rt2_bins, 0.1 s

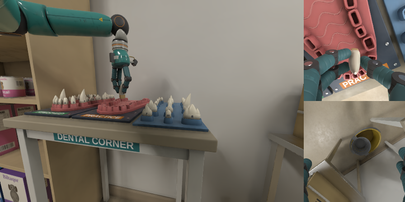R 433 -72 196, 0 0 -100, 0 100 0, 126, tips 0 -75 146, 12 74 147, -12 74 147. L 363 452 76, 0 0 -100, 5 -100 0, 11, tips 0 16 145, 12 -13 146, -12 -13 146. Base. Head 46 8. Camera 159 66 88, 69 71 -14, 72 -70 0

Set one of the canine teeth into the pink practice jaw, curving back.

0 128 128 128 128 128 128 0 128 128 128 128 128 128 128 128 128 118 140 128 128 128 160 255 128 128 128 128 128 128 128 128 128 128 128 128 128 128
